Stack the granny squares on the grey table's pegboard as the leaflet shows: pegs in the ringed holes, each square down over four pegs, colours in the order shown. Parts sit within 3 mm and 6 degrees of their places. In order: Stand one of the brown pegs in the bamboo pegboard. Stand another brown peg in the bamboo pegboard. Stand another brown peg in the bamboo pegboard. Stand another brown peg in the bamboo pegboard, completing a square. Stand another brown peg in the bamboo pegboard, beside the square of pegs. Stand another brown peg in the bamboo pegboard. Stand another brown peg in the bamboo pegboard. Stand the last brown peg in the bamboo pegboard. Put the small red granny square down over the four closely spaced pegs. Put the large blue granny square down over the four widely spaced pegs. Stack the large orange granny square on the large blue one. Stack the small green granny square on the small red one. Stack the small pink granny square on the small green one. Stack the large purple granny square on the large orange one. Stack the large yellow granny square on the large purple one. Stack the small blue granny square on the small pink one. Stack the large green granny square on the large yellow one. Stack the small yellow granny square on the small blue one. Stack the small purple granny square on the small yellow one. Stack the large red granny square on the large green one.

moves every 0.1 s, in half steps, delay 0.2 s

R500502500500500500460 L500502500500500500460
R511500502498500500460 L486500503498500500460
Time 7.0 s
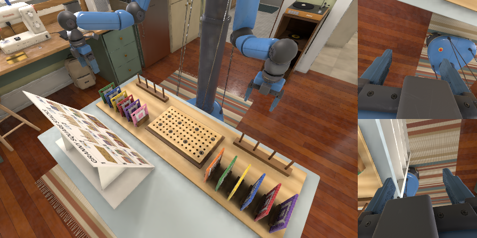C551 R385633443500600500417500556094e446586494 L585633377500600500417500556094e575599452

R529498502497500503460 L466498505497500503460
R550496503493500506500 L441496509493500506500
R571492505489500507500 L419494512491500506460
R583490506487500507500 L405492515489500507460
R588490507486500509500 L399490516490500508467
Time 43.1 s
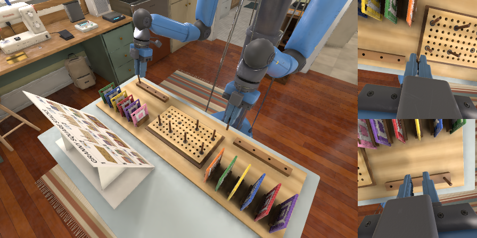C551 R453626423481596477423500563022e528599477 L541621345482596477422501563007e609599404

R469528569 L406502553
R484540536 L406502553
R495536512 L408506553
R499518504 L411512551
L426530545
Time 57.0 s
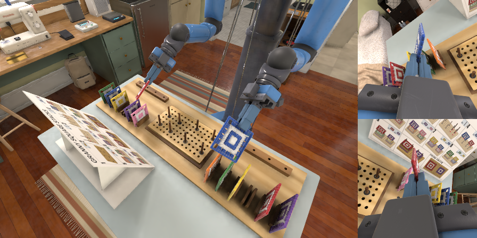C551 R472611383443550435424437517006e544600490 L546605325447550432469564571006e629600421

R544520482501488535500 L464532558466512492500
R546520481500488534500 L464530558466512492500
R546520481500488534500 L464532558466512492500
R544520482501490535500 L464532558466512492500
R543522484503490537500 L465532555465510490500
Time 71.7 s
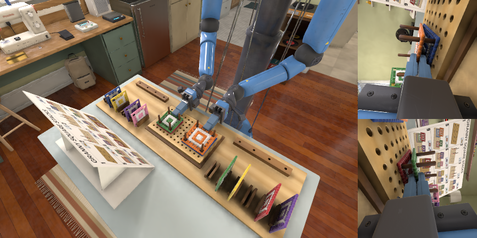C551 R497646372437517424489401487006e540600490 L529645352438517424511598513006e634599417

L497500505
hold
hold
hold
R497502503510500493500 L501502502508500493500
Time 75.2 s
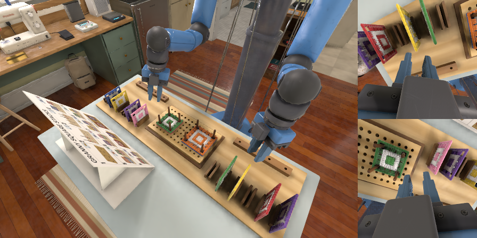C551 R475626376487598485402489517024e521593453 L562621306488598484464511593024e605593383

R463506497507532489500 L536502434511466494500
R463506497509532489500 L535504438511466494500
R463508497507534489500 L534506441511466494500
R465508496507534489500 L530506444511468494500
R468508498507530489500 L529506447511468494500
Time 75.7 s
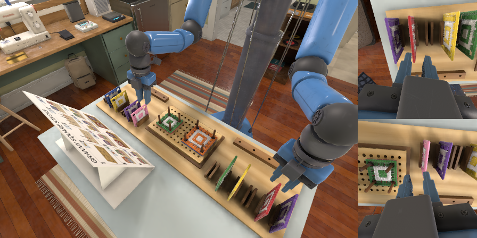C551 R465627375494600495412498547024e512587445 L573622286496600493437502577024e603583365

R474516498506524492500 L523514459509474495500
R484528501503516497500 L515524476503484497500
R492524502502508499500 L506522494501494497500
R499510504500502500500 L503508501
L499500504498500501500
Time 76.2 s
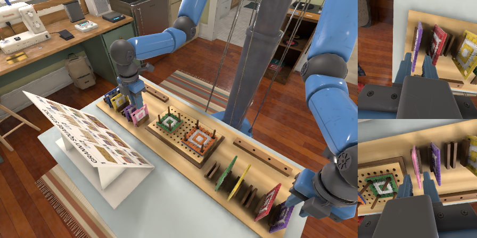C551 R459632374500600501423500564024e506582440 L578627276500600501423500563024e602575355

hold
hold
R501510502 L499508504
R501524502 L499522504
R501530502 L500530506
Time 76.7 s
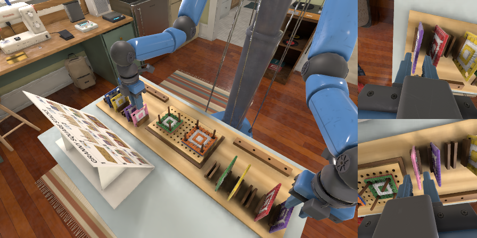C551 R459632374500600500423500564024e506582440 L578627276500600500423500563024e602575355

R499530503 L500528506
R499522504 L500520506
hold
hold
R501500504500500500476 L501498504500500500476
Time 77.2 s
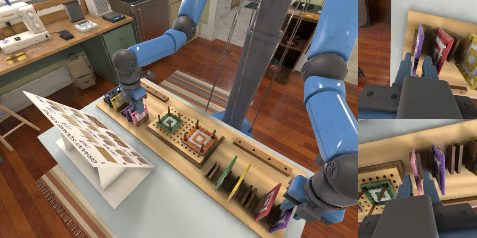C551 R459639373500600500423500563024e507583440 L578634276500600500423500563024e602576355

hold
hold
R499502503
hold
hold
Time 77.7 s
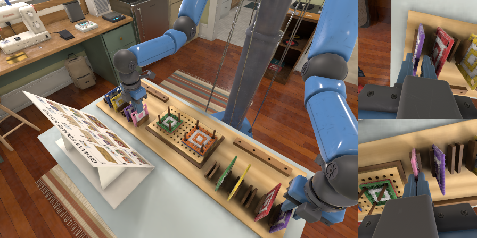C551 R459639374500600500423500563006e507583440 L578634276500600500423500563013e603575355

R499496504 L499494504
R499476504498500501500 L499476504
R501456504497498503500 L500454506496502501500
R504444507488494510500 L506438511486506509500
R506440513480492517500 L509432516478508516500
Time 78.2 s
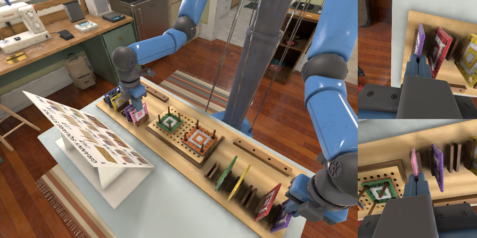C551 R459635373499600499423500563006e507583440 L578630276500600500423500564006e603575355

R510440518476490522500 L512432519473510519500
R510440518474488525500 L512434519471512520500
R509442516474488525500 L510436518471512520500
R508448512476488524500 L507440517473512519500
R509458510479486526500 L497452524471514515500
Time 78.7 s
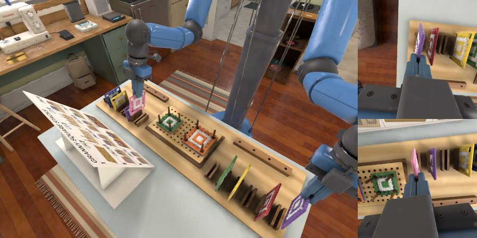C551 R461618376482596479417496556006e515590450 L581612280483596478429504570006e608585366

R513470508481484527500 L488466533470516512500
R519484507486482528500 L475482546469520508500
R524496503490480528500 L466496553468522504500
R526500502491480530500 L461502556469520502500
R525502500491478530500 L459502555469520502500
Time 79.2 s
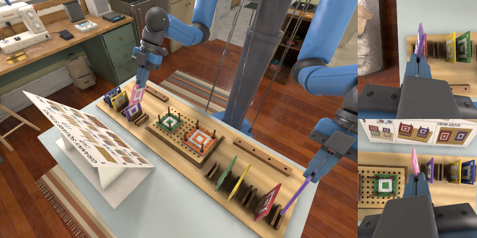C551 R466609377462583458412481543006e527598465 L577602289466582454441519578006e614595385

R523502501493478530500 L459502555469522502500
R525502500493480530500 L461502556469522502500
R527500500493480530500 L461502556469520502500
R526502502493480532500 L459502557469520502500
R525504500493480532500 L456506560468520500500
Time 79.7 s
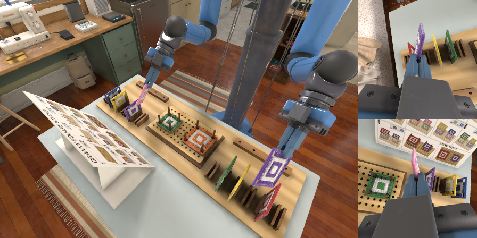C551 R474609377450567444413458527006e537600478 L566603304455566440456542579006e619600407

R527508500495482531500 L453512563468518498500
R528514497498484532500 L452520566467516496500
R528518497498486534500 L448524567467514494500
R528518497501488535500 L447528570467512494500
R528520495501488535500 L447530571466512492500
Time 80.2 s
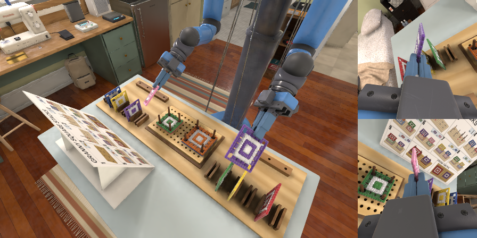C551 R482611375442548434427434516006e542600491 L553606320447548430470567568006e631599425

R530520495501488535500 L445532572466512492500
R530520495500490534500 L445532572466512492500
R528518495500490534500 L447530570468512491500
R526518496500490534500 L450530566468512491500
R524520496502490533500 L453532563468510491500
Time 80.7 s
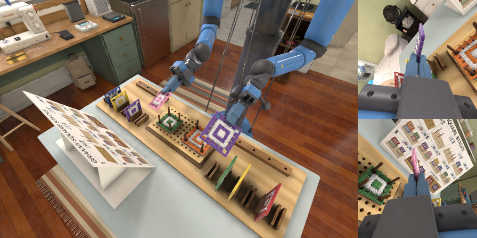C551 R490616373437528428451413509006e542599497 L539614338442529424482587546006e642597425

R525524498503490535500 L456534560466510492500
R517532501503492537500 L468540544465508490500
R509540503503496537500 L481544527465506488500
R507542502505496534500 L491544518467504488500
R505540503504498532500 L494544514471502488500
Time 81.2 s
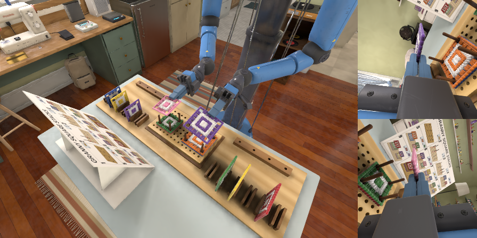C551 R496624372436509424482402503006e541599497 L530624351437509423493598517006e640598419

R503538503503498522500 L495538510479502492500
R501534504502498512500 L496532508488502495500
R499522504 L498520507
hold
hold
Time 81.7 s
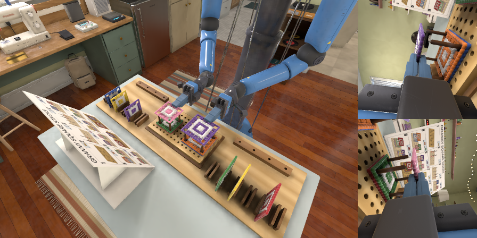C551 R497633372437500423500400500006e540600493 L529633352436500423500600500006e636599417

hold
R497512503 L501510502
R497520503 L500520500
R498524501504500499500 L499524503501498497500
R498528501507500496500 L497526503506498494500
R499530503510500491500 L495526504512500490500
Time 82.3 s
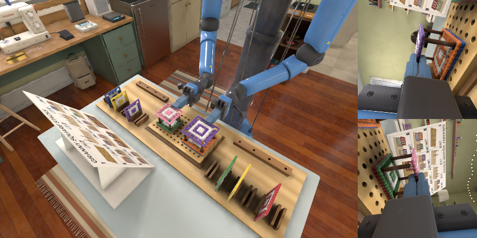C551 R497635372437500423500400500006e540600492 L529635352436500423500600500006e635599417

R499530504513500488500 L497526505513500489500
R499526503513500489500 L499524504513500489500
R499520503512500490500 L497520505512500490500
R499512503506500494500
hold
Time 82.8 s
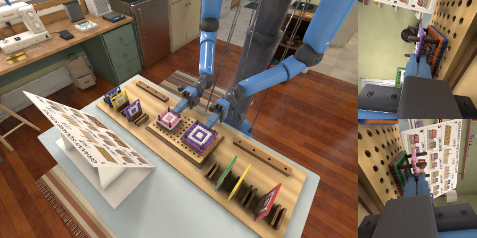C551 R497642372437513423492401490006e540600491 L529642352437513423508599510006e634599417

L499500503
hold
R499502503500500500510 L499500504500500500510
hold
hold
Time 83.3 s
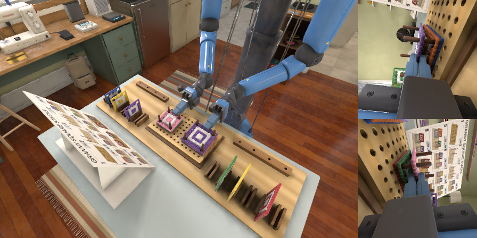C551 R497644372438517424489401487006e540600491 L529644352438517424511599513006e634599417

hold
R497502505502500499500 L499500503501500497500
R497502503512502492500 L500502500512500490500
R497504503522502483500 L501502502522500483500
R499504503524500478500 L499502504525500479500
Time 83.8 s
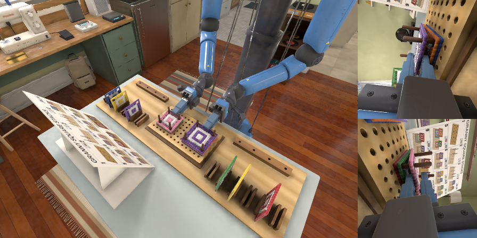C551 R496644372437522425486402483016e540600492 L529644352439522424514598517016e635599417

R499504503526500477500 L497502505527500479500
R498504501528500476500 L497504503528500476500
R500504500528498476500 L497504505528500476500
R501506504530498476500 L499506509528500476500
R502506506530500476500 L501506508530500476500
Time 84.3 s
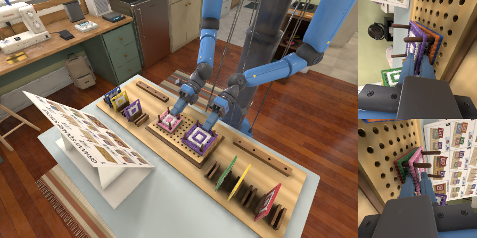C551 R496644372444549433468413462016e541600491 L529644351445550432531587538016e635599418

R504504507528500476500 L503504510530500476500
R506504511528500476500 L504504511528502476500
R509502514525500479500 L507504517525502479500
R512498519519500481508 L511498520520498483508
R513472521514508479500 L513474521522490489500
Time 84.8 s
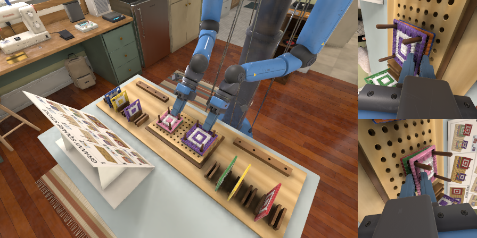C551 R498645373460578452451437440016e539600482 L530645354460578452550563560016e626600416

R511446520509520476500 L512444519524480496500
R501442516503526478500 L511440509523474501500
R489452512500530479500 L508450498520470504500
R482460508498532482500 L503460491518468505500
R477464507496532482500 L503464489516468505500
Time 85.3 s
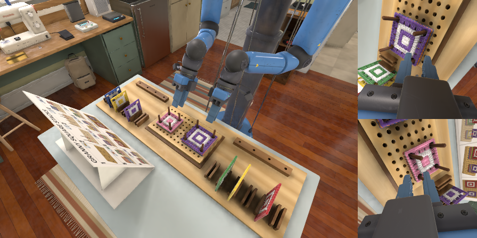C551 R500634377469587462432452445024e538600478 L533634356469587462541548578024e622600414

R465470515496532482500 L506468479516468505500
R450478522499532484500 L511474467516468503500
R432490530501532485500 L516482453515468501500
R419498534503532484500 L519488441515468501500
R413500536503532484500 L520492437517468501500
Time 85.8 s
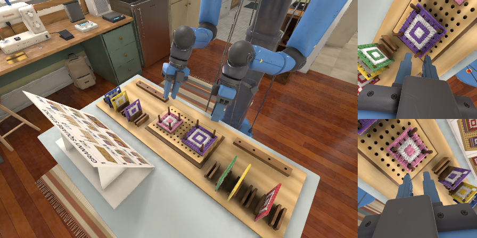C551 R490626380474591469412464470024e535599472 L535625349475592468513535593024e614600410

R413502536503532484500 L522492436516468499500
R414502538503534484500 L522490436515468500500
R414500538503534484500 L520490439515466500500
R414498538503532484500 L520490439515466500500
R415500538503532484500 L520490439515468500500
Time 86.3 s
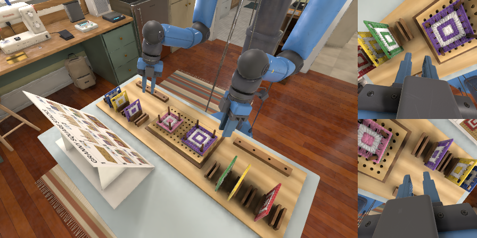C551 R464626391482596480402482502024e523596463 L542622329484596478480519596024e604596396

R418502533504532486500 L517494442515468500500
R423504529505532488500 L516498446514468498500
R430506524507534489500 L516500451513468496500
R436508523507534489500 L515504455513466494500
R437508520507534489500 L512506458511466494500
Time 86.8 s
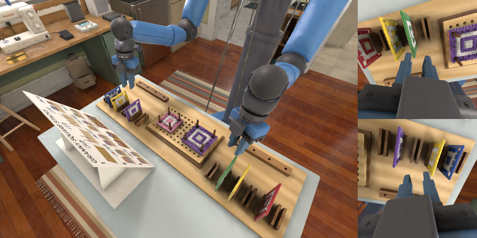C551 R444626398489599488404493528024e510592458 L547621314490599487454507588024e598592385

R437508518507532489500 L512506458511466494500
R438508518508532491500 L511506461511468494500
R445510518508530491500 L509508463511470494500
R460518513506522494500 L509518474507478496500
R478528509503512497500 L504528486503488497500
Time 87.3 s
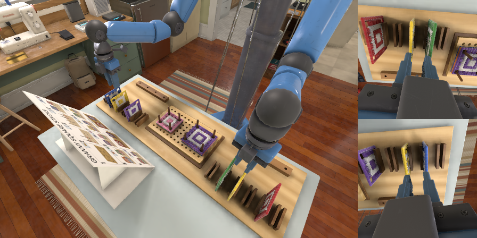C551 R426628403498600498419500559024e492580451 L550623301499600498427500568024e593583370

R492522507500506500500 L501522497
R497506505 L501506504500498500500
R499500504500500500500
hold
hold
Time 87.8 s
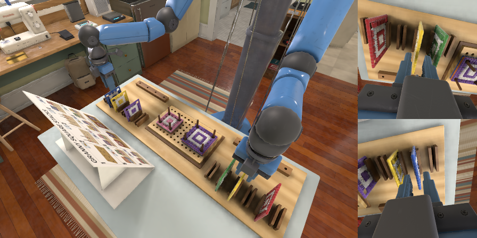C551 R423632404500600500423500564024e489578450 L551627299500600500422500563024e592581368

R500516500 L499514503
R500530500 L499526503
R501534502 L501530502
R501530502 L501528502
R501518502 L501516504
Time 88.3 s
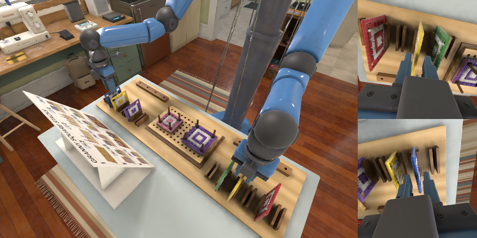C551 R423637403500600500423500564024e489577450 L551632298500600500423500563024e593582368

hold
L499500504
R499502504500500500476 L499500504498500501476
hold
hold
hold
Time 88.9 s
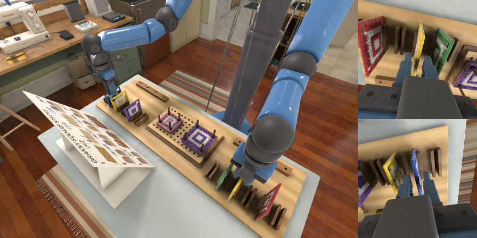C551 R423639403500600500423500564024e489577450 L551634298500600500423500563024e593582369

R501500502
hold
R501498504 L501496504
R501480504498500501500 L501478504
R499458504497498503500 L502456506498502501500
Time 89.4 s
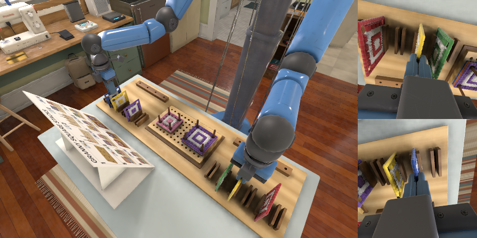C551 R423639403500600500423500564006e489577450 L551634298500600500423500563006e593582369

R502444508488496510500 L503440510488506508500
R506440513480492517500 L507434515478508516500
R509442516478490522500 L512432517474510519500
R511442515476488522500 L512434519473512519500
R509444516474488523500 L512436517471512520500
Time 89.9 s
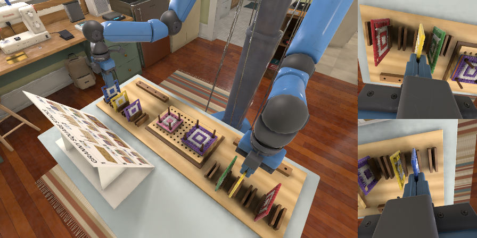C551 R424626404490599490420498560006e496585456 L552620300492599489425501567006e597587375

R509446514474488525500 L507440517470512518500
R516456505477486526500 L502450520469514516500
R527468498481484527500 L496464527471516514500
R539484490486482528500 L489480533469518508500
R547496483490480528500 L484494536468520504500
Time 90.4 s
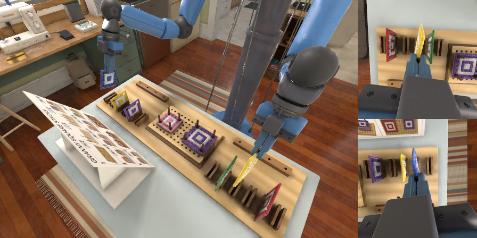C551 R427612407472591468415492552006e506592464 L554605304474591467432508573006e604593384

R550502480493478530500 L481502540469522502500
R550502480493478530500 L481502540469522502500
R552502479491478530500 L481502540469520502500
R552502479491478530500 L479502540469520502500
R552500479493480530500 L479500540469522502500
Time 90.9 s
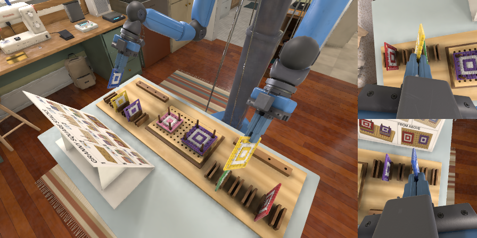C551 R441609401455575452411470535006e528599475 L550602314461575447448530580006e615599404

R554500479493480530500 L480502542469522502500
R555504476493480532500 L478506543468520500500
R557510473495482531500 L476512543468518498500
R559514473498484532500 L475518546467516496500
R560516470498486534500 L475526548467512494500
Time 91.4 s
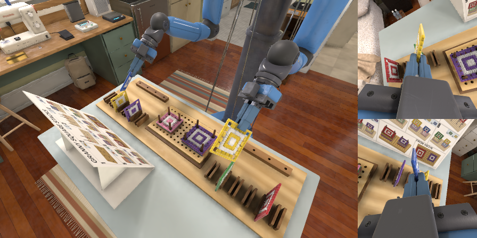C551 R455609394447559439417449522006e541600484 L545603323451559437462551577006e624600416

R562520470498488534500 L473530548467512494500
R563520467500488534500 L472530549466512492500
R563520467501488535500 L472530551466512492500
R563520467501488535500 L472532551466512492500
R563520467501488535500 L472532551466510492500
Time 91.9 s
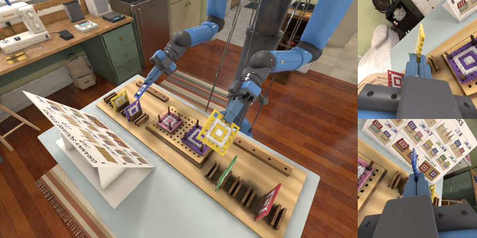C551 R472613385439541432435425513006e547599496 L538609335445540427475575561006e636599423

R563518467501488535500 L472532551465510490500
R560520470501488535500 L475532548465512490500
R551524475503490535500 L477536541465510490500
R534532483503492537500 L484540530465508490500
R520540491503496537500 L492544520465506488500
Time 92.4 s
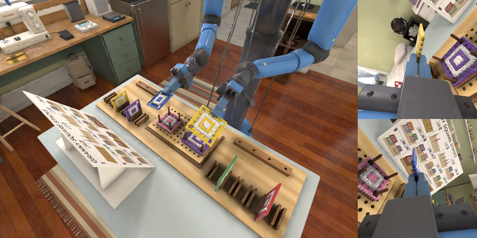C551 R491620375437519425466406505006e542599499 L531618348439518423488594532006e641598420

R512542498505498534500 L496546514467504488500
R509538501504498532500 L495542512471502488500
R505538503503498522500 L497538509480502492500
R503534501501498510500 L498532507491502497500
R499520503501498504500 L499518504496500499500
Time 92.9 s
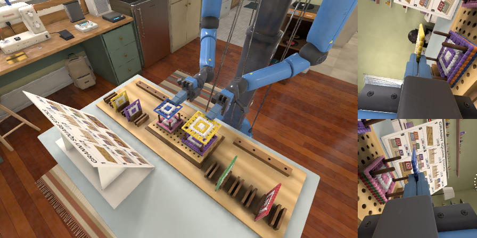C551 R496629372436503423495400501006e540599495 L529629352437503423498600505006e638599418

L499506504
R499502504
hold
hold
R497510503 L497508503
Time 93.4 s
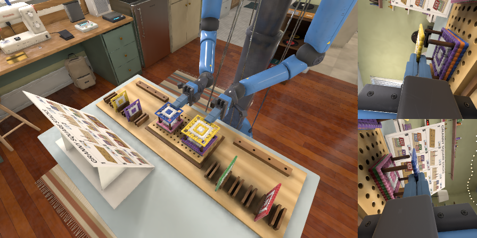C551 R497633372437500422500400500006e540600492 L529633352437500423500600500006e636599417

R497520503 L497516503
R496524501503502497500 L497520503503500497500
R498526501506502494500 L497524503508500493500
R499524503510500491500 L497522505512500490500
R499522504513498489500 L497520505513500489500
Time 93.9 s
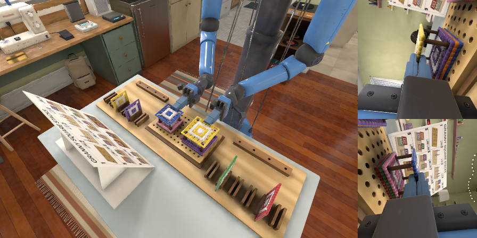C551 R497637372436503423498400498006e540600491 L529637352437503423502600502006e634599417

R499520504513500489500 L497516505512500490500
R499516503512500490500 L499514504510500491500
R498510501 L499508504
hold
hold
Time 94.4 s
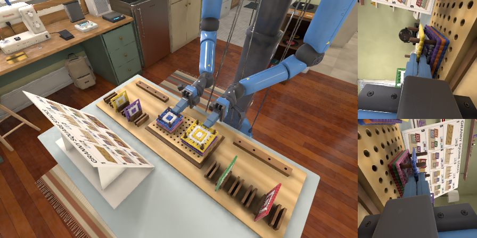C551 R497642372438517424489401487006e540600492 L528642352437516424511599512006e635599417

hold
R499502504500500500510 L499502504500500500510
hold
hold
hold
R497502503502500499500 L499500503501500497500
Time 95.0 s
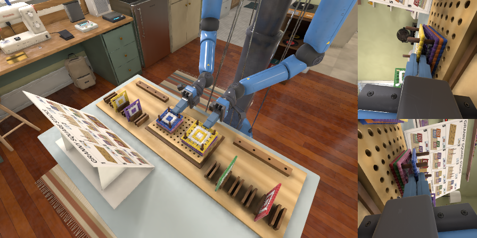C551 R497642372438517424489401487007e540600492 L528642352437517424511599513006e635599417

R497502503512502490500 L499500503512498490500
R497502503522502483500 L499502503522498483500
R499504503527500479500 L499502503527500479500
R499504503526500477500 L499502503526500477500
R499504503528500476500 L499502504528500476500
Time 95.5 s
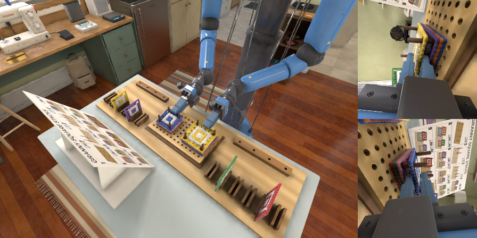C551 R496642372438528426482404479016e540600493 L528642352440528425518596521016e636599418

R499506503528500476500 L499504504528500476500
R503506501528498476500 L498506507528502476500
R501504504530498476500 L499506509528502476500
R502504508530500476500 L501504510528500476500
R505504509528500476500 L504504511528500476500
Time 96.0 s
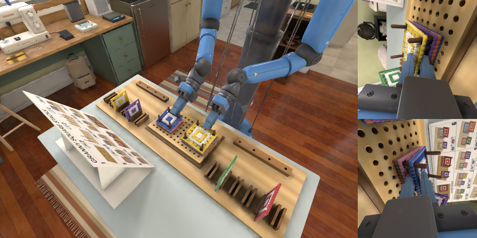C551 R496643372448558438463419455016e541600489 L529643352449558437537581545016e633600418

R511502513523500480500 L508502518525500479500
R512498519519500481508 L513500521522498484508
R514480523514508479500 L513480521522490491500
R511456522509520476500 L512456517523482495500
R500450515503526478500 L509450510523474499500
